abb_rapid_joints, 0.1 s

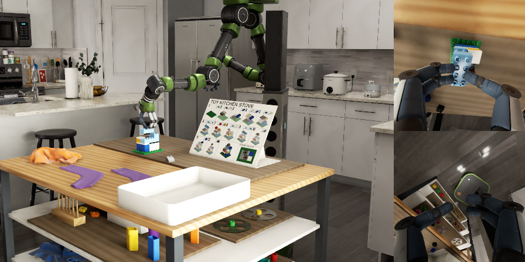R joints 0 -23 141 23 -85 147, 346 -175 1121, 0 0 -100, -79 -62 0, 21, tips 0 -19 129, 12 18 131, -12 18 131. L joints 60 27 64 40 -88 94, 414 669 1004, 0 1 -100, 91 -42 0, 14, tips 0 16 129, 12 -15 131, -12 -16 131. Torso joints 835. Base. Camera -563 2811 1410, 31 -93 -18, -95 -32 0
T_ROB_R: MoveAbsJ [-0.2,-22.8,140.8,23.3,-84.9,147.1], vmax, fine, tool0;
T_ROB_R: g_MoveTo 20.7;
T_ROB_R: Set_thumb [0.0,-19.4,129.3];
T_ROB_R: Set_index [11.5,18.5,130.8];
T_ROB_R: Set_middle [-11.5,18.4,130.7];
T_ROB_L: MoveAbsJ [60.5,26.8,64.3,39.7,-87.6,94.1], vmax, fine, tool0;
T_ROB_L: g_MoveTo 14.4;
T_ROB_L: Set_thumb [0.0,16.2,129.3];
T_ROB_L: Set_index [11.5,-15.1,130.8];
T_ROB_L: Set_middle [-11.5,-15.6,131.1];
Set_torso [835.5];
Set_base [0.0,0.0,0.0];

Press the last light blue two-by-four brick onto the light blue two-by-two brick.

T_ROB_R: g_MoveTo 20.5;
T_ROB_R: Set_thumb [0.0,-19.0,128.9];
T_ROB_R: Set_index [11.5,18.4,130.4];
T_ROB_R: Set_middle [-11.5,18.1,130.7];
T_ROB_L: MoveAbsJ [60.9,27.0,63.4,40.0,-87.3,94.0], vmax, fine, tool0;
T_ROB_L: g_MoveTo 0.0;
T_ROB_L: Set_thumb [0.0,10.0,126.2];
T_ROB_L: Set_index [11.5,-10.3,128.9];
T_ROB_L: Set_middle [-11.5,-9.7,128.2];
Set_base [-0.1,0.1,0.0];
